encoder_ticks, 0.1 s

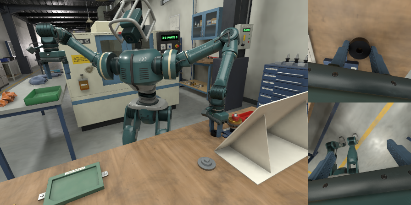R joints -17 132 36 106 -49 89 -145, 382 -292 323, 0 0 -100, 0 -100 0, 110. L joints 4 117 -47 124 -88 42 147, 247 465 15, -1 1 -100, -81 -59 0, 43. Torso joints 405. Base. Camera 992 395 456, -89 -29 -36, -29 96 -6
1852,3545,2452,3257,1492,3066,403,110,2089,3378,1515,3461,1047,2521,3721,43,405,0,0,2048

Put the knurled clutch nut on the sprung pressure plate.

1853,3543,2452,3258,1491,3066,403,110,2106,3401,1514,3470,1075,2527,3704,30,405,0,0,2048
